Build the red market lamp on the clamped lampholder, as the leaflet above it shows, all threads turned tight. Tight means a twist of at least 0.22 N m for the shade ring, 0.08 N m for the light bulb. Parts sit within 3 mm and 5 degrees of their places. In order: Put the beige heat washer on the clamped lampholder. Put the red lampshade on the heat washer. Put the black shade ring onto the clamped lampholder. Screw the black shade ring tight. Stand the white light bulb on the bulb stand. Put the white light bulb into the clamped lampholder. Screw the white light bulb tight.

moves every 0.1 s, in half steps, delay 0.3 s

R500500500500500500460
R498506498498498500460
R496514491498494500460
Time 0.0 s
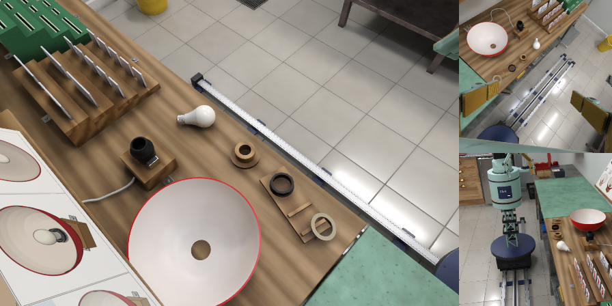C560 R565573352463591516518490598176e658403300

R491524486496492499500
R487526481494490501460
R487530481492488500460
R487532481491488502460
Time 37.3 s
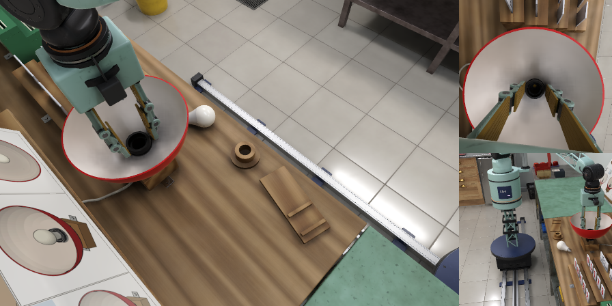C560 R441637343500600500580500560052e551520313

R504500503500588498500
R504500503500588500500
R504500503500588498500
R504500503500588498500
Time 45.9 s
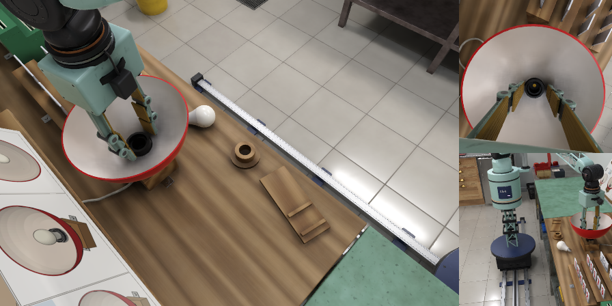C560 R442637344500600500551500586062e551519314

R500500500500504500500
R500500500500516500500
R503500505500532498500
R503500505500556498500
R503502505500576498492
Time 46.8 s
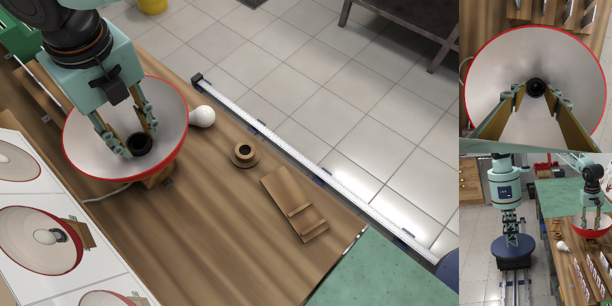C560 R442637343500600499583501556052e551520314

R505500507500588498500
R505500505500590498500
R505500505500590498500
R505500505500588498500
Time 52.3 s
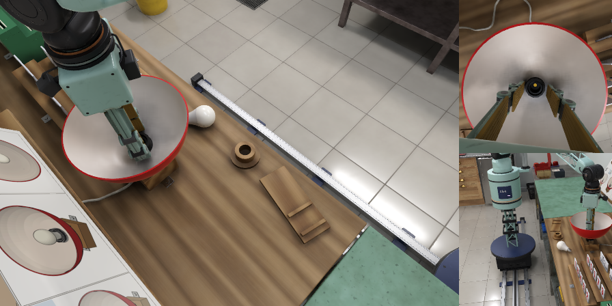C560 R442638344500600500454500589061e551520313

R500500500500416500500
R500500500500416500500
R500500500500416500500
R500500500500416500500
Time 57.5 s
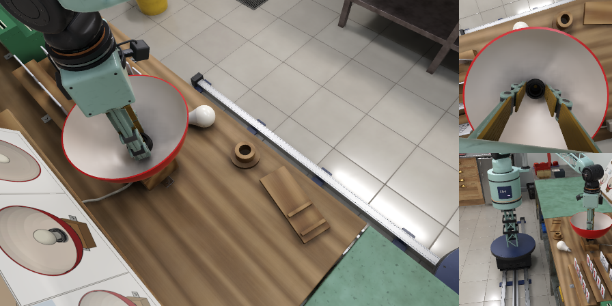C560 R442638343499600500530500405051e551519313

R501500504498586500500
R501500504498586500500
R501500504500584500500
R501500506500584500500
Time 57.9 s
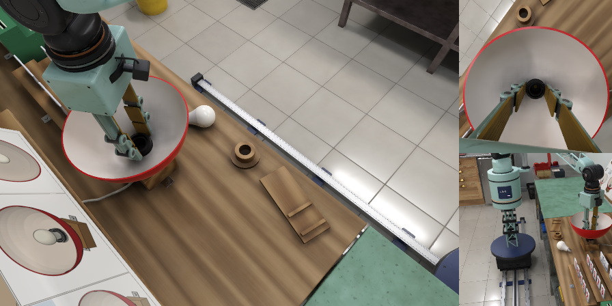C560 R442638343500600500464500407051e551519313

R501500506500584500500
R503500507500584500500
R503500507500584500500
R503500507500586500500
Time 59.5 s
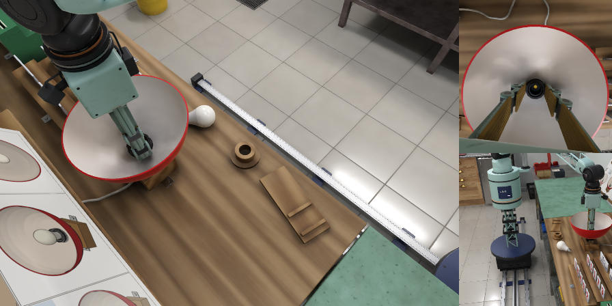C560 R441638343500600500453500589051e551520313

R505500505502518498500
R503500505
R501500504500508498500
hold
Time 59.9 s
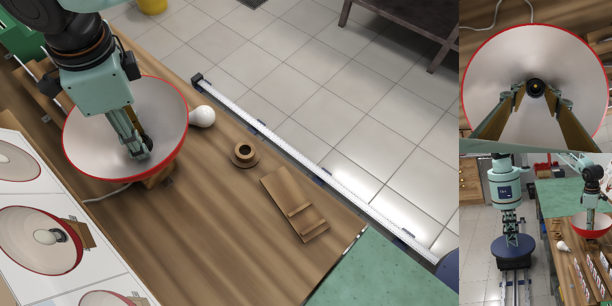C560 R442638343500600500468500595052e551520313

R501500504
R500500500500500500500
hold
hold
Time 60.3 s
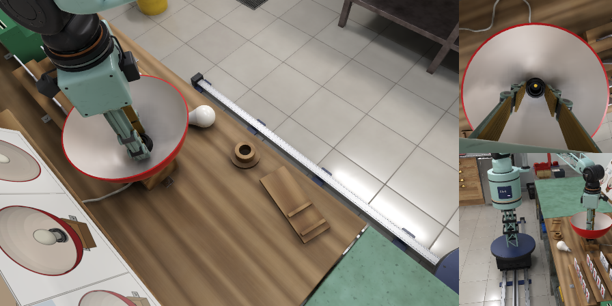C560 R442638343501600500469500595052e551521313

hold
R500500502500500500512
hold
hold
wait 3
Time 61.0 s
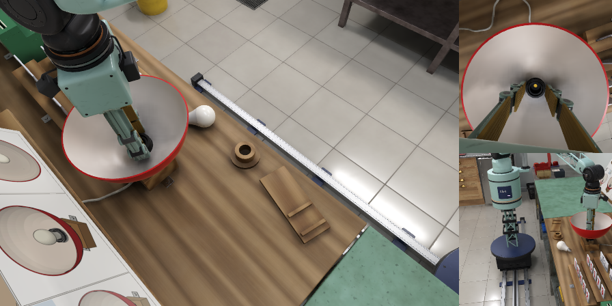C560 R442638343501600500469500595064e551521313

hold
hold
R500500498500504500500
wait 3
R502468502500500500505
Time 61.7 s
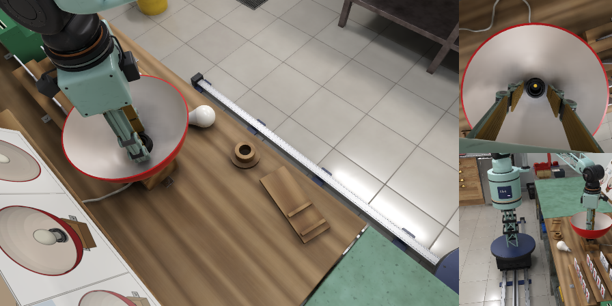C560 R442638343501600500471500596064e551521313

R505434505500498502500
R514400511499492506500
R524396515496484509500
R538412524491480513500
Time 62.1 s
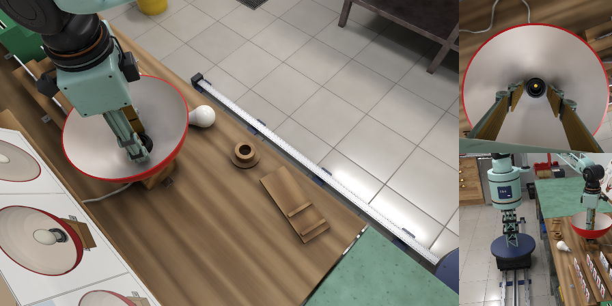C560 R442637343501600500471500596064e551520313

R549432530491478517500
R556454535490478518500
R567470544488484522500
R577488556485490526500
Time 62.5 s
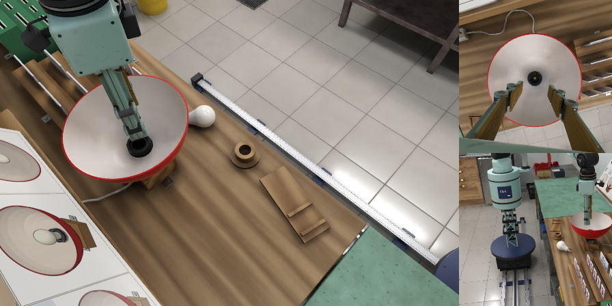C560 R448616347492600497460500592069e562490317

R585508565482498527500
R587522566482506527500
R583534563483512525500
R578542560483514523500
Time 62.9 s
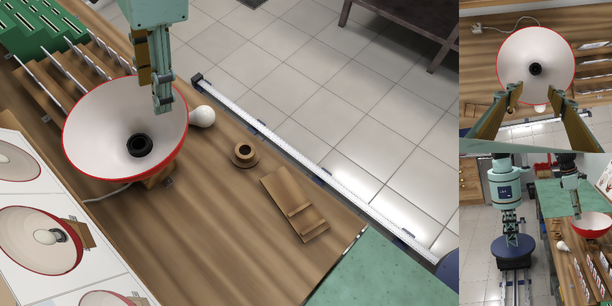C560 R462611356476596488451498587069e578470328

R569546554484514519500
R562554549486514518500
R551562541488514518500
R541570532491512517500
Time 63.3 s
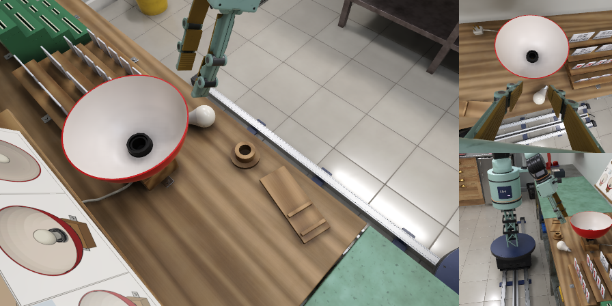C560 R476617368459589481457499590069e588464339

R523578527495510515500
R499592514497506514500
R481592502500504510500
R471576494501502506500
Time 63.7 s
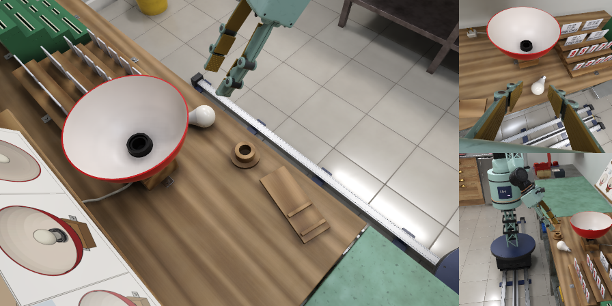C560 R488631377444580479467502594069e593471354

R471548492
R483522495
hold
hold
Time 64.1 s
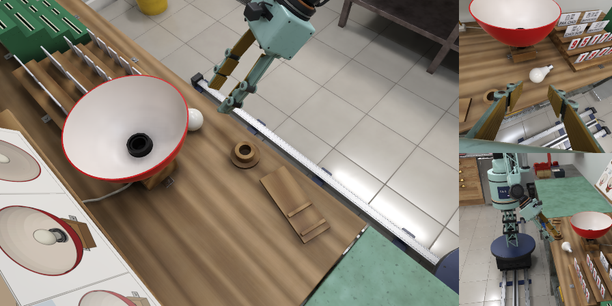C560 R485648378439577479469501595069e586484358

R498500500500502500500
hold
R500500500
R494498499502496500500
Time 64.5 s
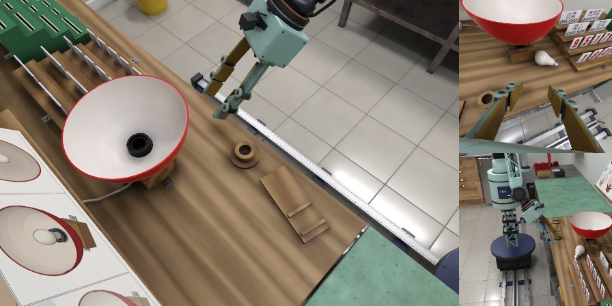C560 R483649377439577480469500595069e586485357

R478496500508486502500
R460496498512474502500
R449494498516462501500
R441494499516456499500
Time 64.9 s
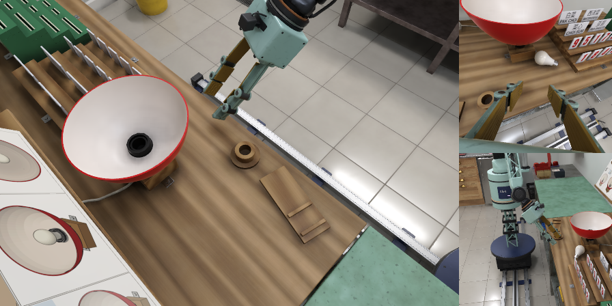C560 R482649377439577480468500595069e585486357

R435494500516454499500
R431500499515454497500
R429498498515454497500
R429498496513454494500
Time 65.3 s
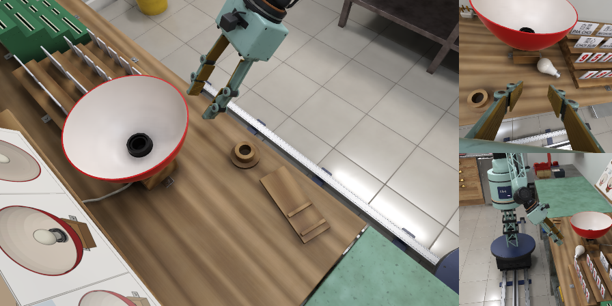C560 R471648377446579472443490582069e580494356

R438498496513454496500
R446498496511456498500
R456498494510456502500
R463500493507458503500
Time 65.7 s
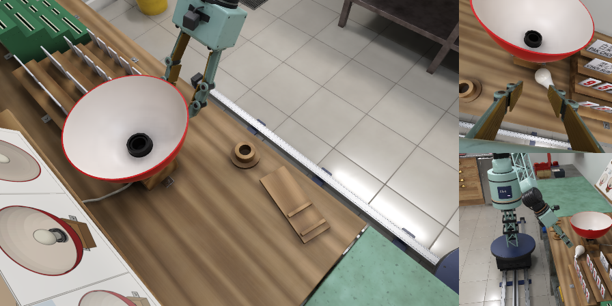C560 R457648377462585464419488557069e571512355

R471502490505464505500
R480508490503472505500
R489506492501484504500
hold
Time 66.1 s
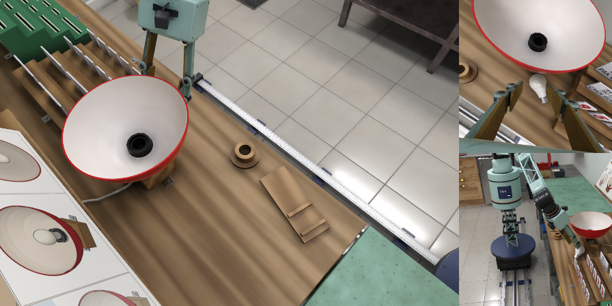C560 R449647376475588460405486528069e565534353

R498500498
hold
hold
hold
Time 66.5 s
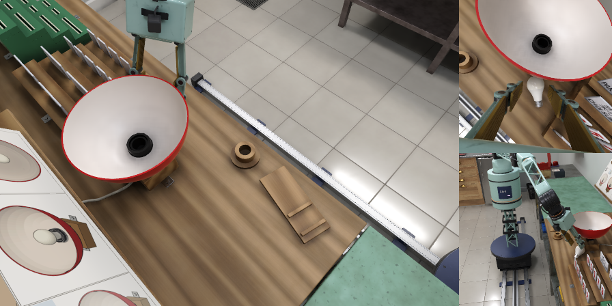C560 R447648374478589459403484518069e564540353

R495516493
R493534484500500502500
R490546478
R491538482502500502500
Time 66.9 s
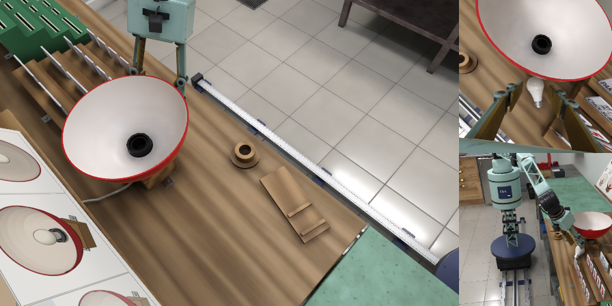C560 R447648374478588459403484518069e564540353

R491530486
R492526486
R496516491
hold
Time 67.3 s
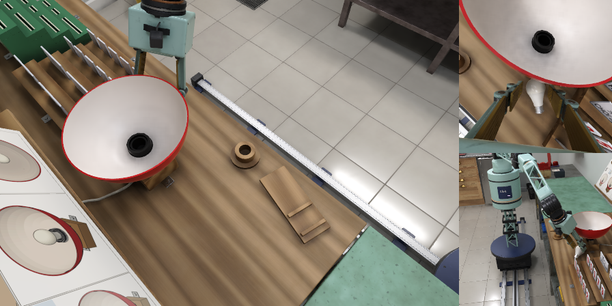C560 R446655371477588459403483518069e563544351

hold
R500500502
R500502500
hold
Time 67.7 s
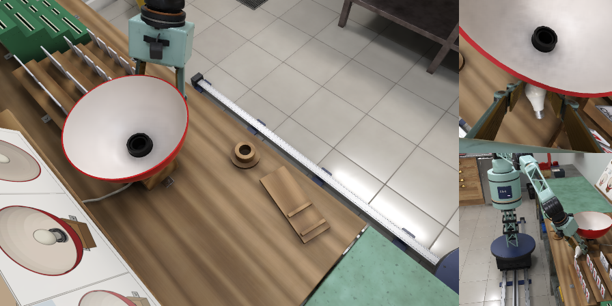C560 R445659369477588459403483518069e562545350

hold
R500500500500500500480
hold
R500500500
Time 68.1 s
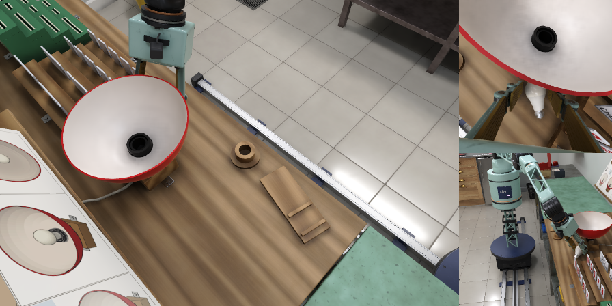C560 R445659369477588459403483518069e562545350

hold
hold
hold
hold
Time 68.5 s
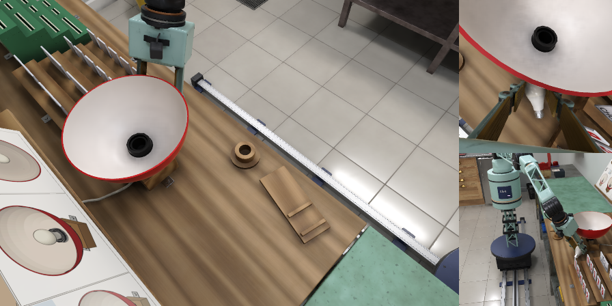C560 R445659369477588459403483518054e562546350

hold
R511478514494504501500
R525458527485508503500
R544446525470514506500
R555454511455520510500
R567460493445524510500
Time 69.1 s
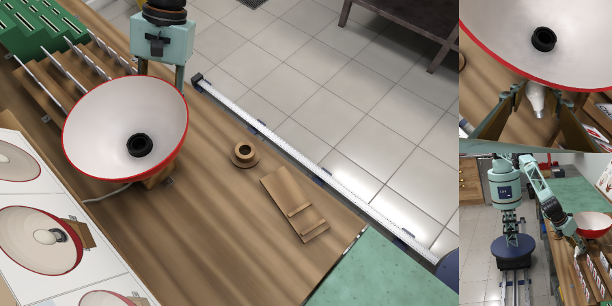C560 R447655371475586456404483521054e564541353

R572460486441524509500
R576466474439520509500
R581470469438516506500
R585472464436514506500
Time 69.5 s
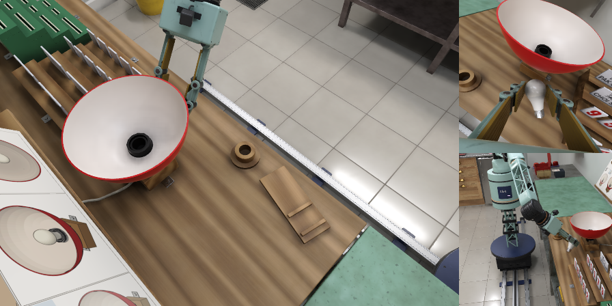C560 R459647371460567437411486542054e574528365

R587474460436512506500
R590480456433508507500
R593482453433506507500
R590488454438502506500
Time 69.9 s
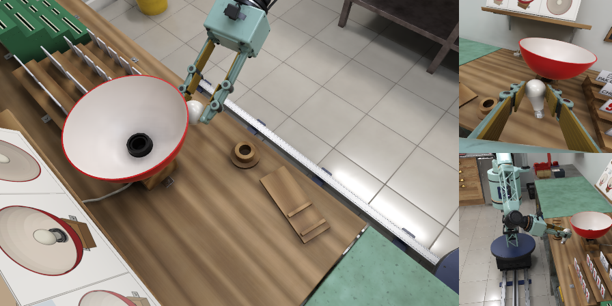C560 R476641364448536423418503557054e583526376

R584496455442498505500
R568508466454496505500
R547518477466494506500
R525514487481494504500
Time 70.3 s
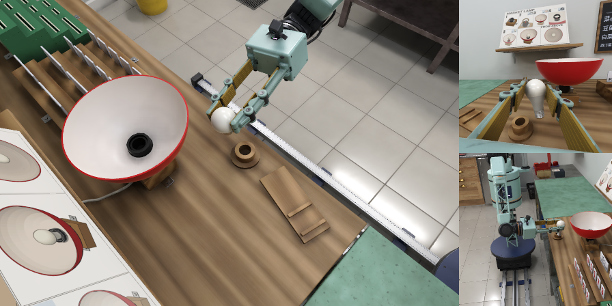C560 R494638354442501418421524557054e586536382

R509508494
hold
hold
hold
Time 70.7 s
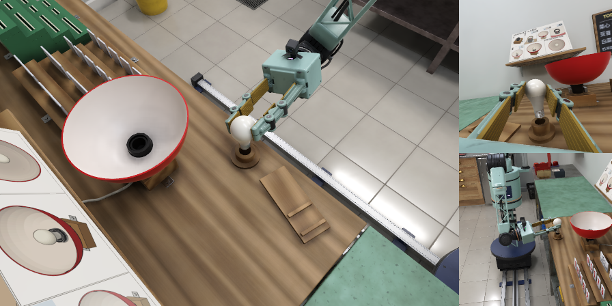C560 R500641351444486418419530550054e586547383

R500504500
R500508500502500498500
R502512500
R502512500
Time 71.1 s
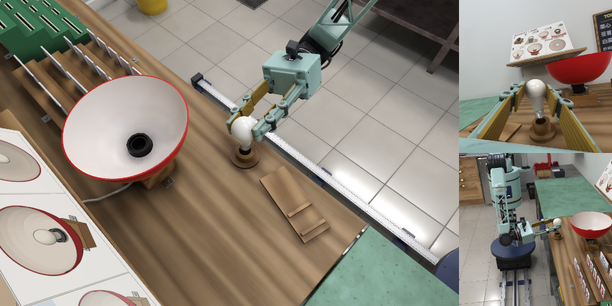C560 R500641351444487418419530550054e586547383

R500512500
R500510500
R500510500
R500512500
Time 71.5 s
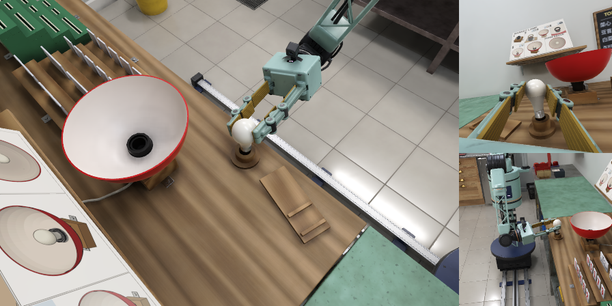C560 R500644351444488418419530550054e586549384

R500512500
R500512500
R500510500
R500510500
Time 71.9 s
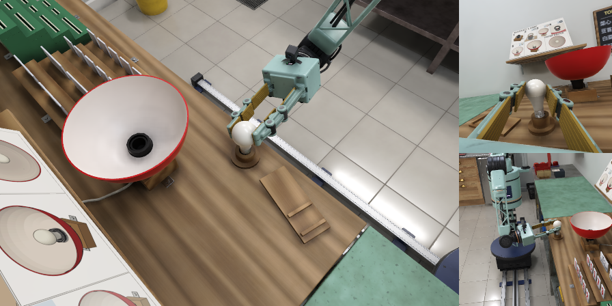C560 R500646351444488418419530550054e586551384

R500510500
R500510500
hold
hold
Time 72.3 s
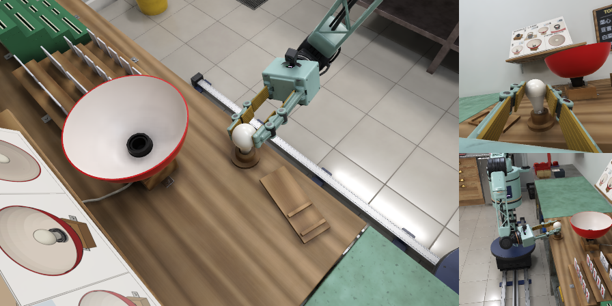C560 R500648351444488418419530550054e586553384

R500500500
hold
hold
hold
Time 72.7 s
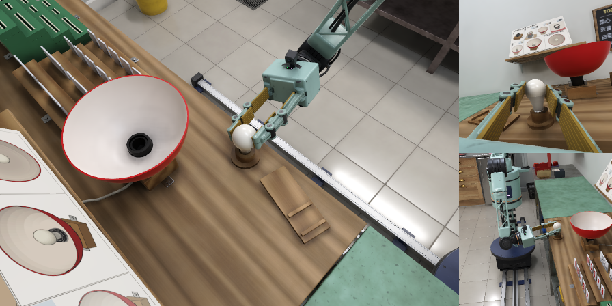C560 R500648351444488418419530551054e586554384

hold
hold
R500500500500500500518
hold
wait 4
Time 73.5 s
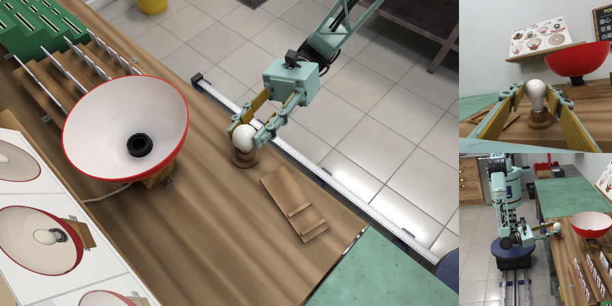C560 R500648351444488418419530550068e586554384

hold
hold
hold
R500500500502500498500
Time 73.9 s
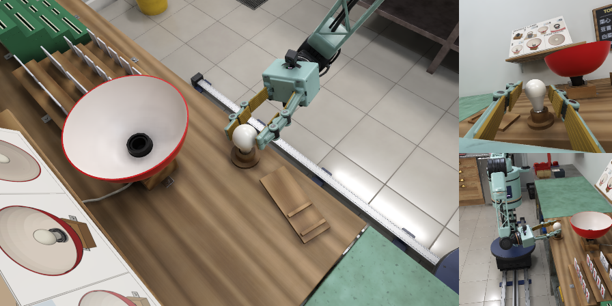C560 R500648351444488418419530550072e586554384

R500498500513500496500
R500496500525500495500
R500494500534500492500
R500496500540500492500
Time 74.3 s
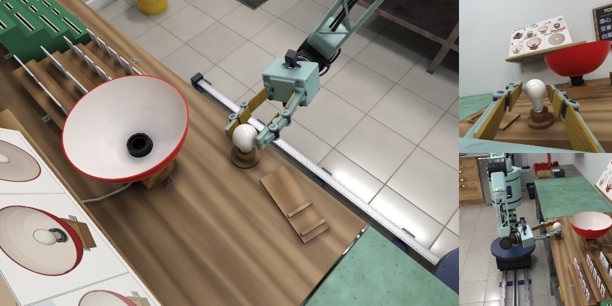C560 R500649351444491418419529552072e586551384

R500494500543498490500
R500494500543496488500
R500494500543494488500
R500494498543492488500
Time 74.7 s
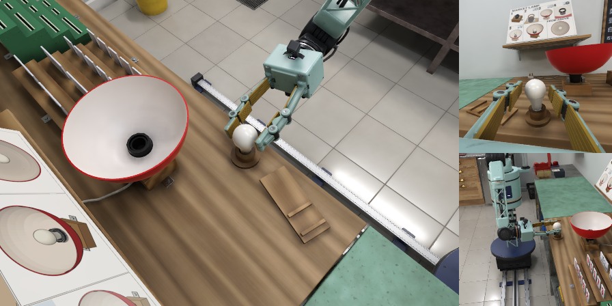C560 R500648351443513419421519558072e588531382

R498494498543492486500
R498496498543492486500
R498496498542490486500
R498496498542490486500
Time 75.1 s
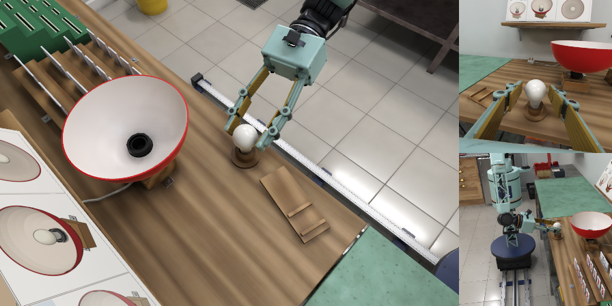C560 R500647351448540425420508559072e588511376

R498496498542490486500
R499494496542490486500
R499496496540488485500
R497496495540488483500
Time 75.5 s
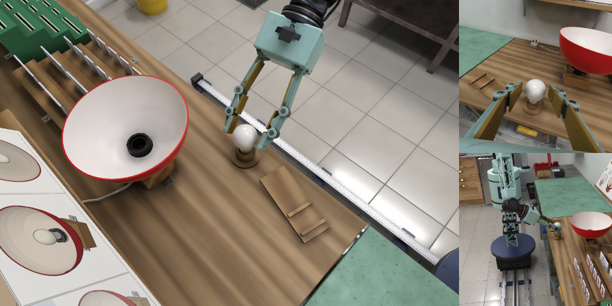C560 R500646351456563436417498555072e587493365

R497498495540488483500
R497496495540488483500
R497498495538486481500
R497498495538486481500
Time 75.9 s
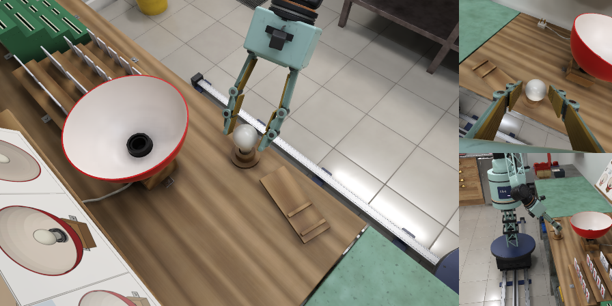C560 R500645350467581452412492547072e585481352

R497500495538486481500
R497500495538486481500
R495500495537484479500
R497500493535484478500
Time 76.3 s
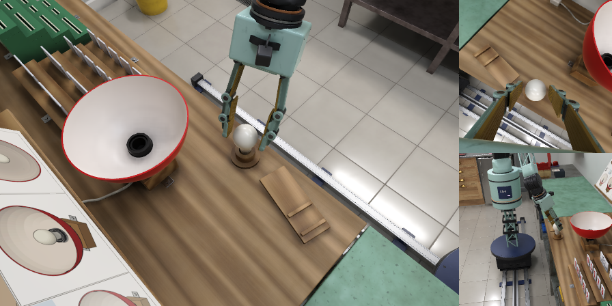C560 R499645349481594472407492537072e581473338

R499502496532488480500
R499502496528490483500
R498504498516494489500
R500504498507498493500
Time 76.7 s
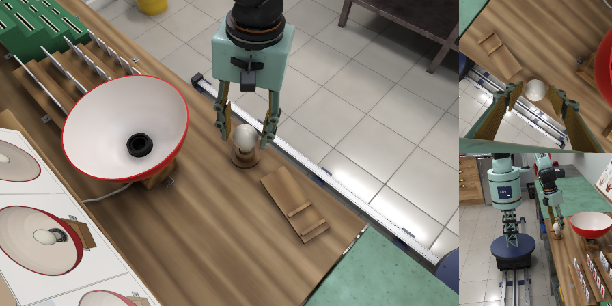C560 R499644349495600492403497525072e576472325

hold
hold
hold
hold
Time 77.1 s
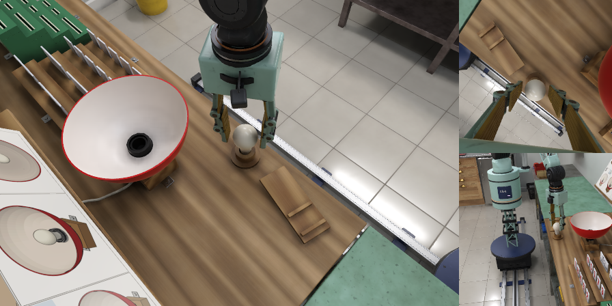C560 R498645348500600500403500522072e573473321

R500500500500500500478
hold
hold
hold
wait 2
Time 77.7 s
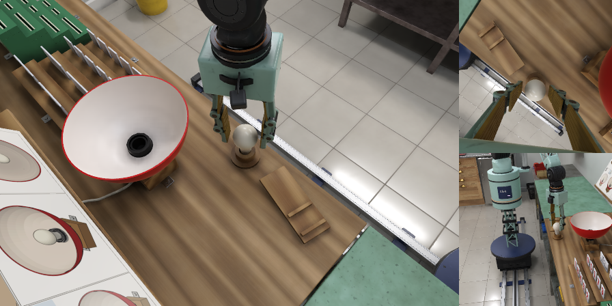C560 R498645348500600500403500523069e573473321

hold
hold
R500470500
R500438500500498500500
R494402499500490500500
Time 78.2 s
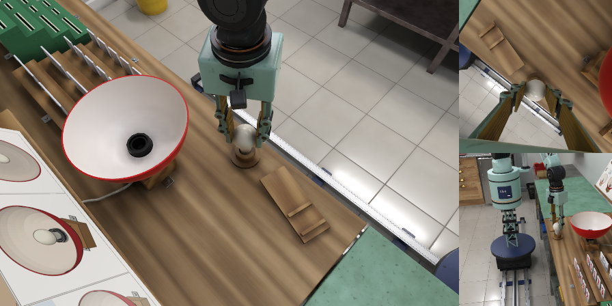C560 R498645348500600500403500523053e573473321

R484392497500480500500
R469384494500464498500
R457384492500452498500
R441392490498446498500
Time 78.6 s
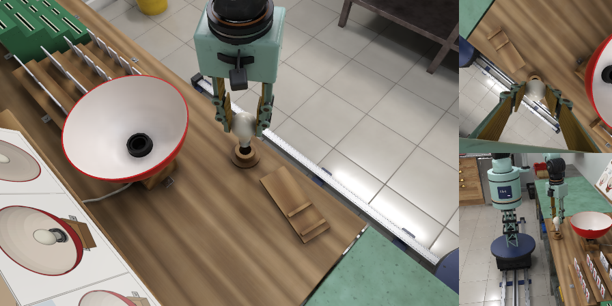C560 R497628348499600500401499516053e579463318

R429402490498442498500
R412416491500440500500
R398438490500440500500
R386472490500442500500
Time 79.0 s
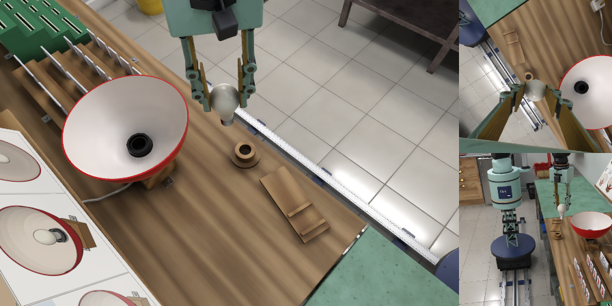C560 R486605346500600500402500480053e581458314

R380508491500442500500
R387540492500444502500
R399560495499444504500
R413574495499446504500
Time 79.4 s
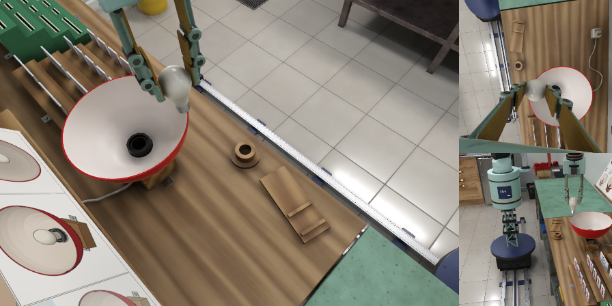C560 R464597344502600500419501442053e570474312

R426582494501450506500
R446578496501460506500
R465564499501472504500
R482542500501486504500
